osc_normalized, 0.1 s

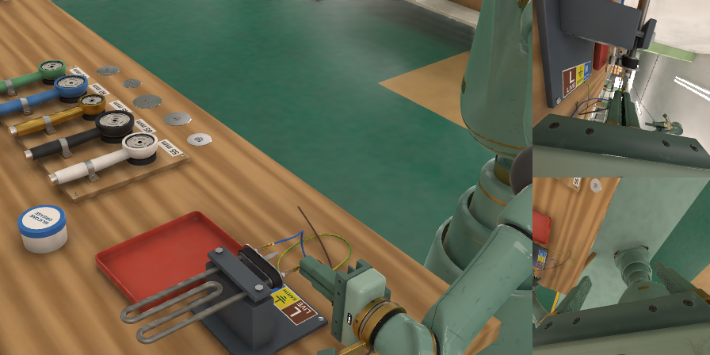R 406 66 393, 0 0 -100, 0 -100 0, 110. L 372 578 90, 76 -66 0, 0 0 100, 3. Camera 282 1353 753, 16 -82 -55, -98 -20 1

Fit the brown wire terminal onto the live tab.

[0.000, 0.000, 0.000, 0.000, 0.000, 0.000, -1.00, 0.001, 0.000, 0.000, 0.000, 0.000, 0.000, 0.99]
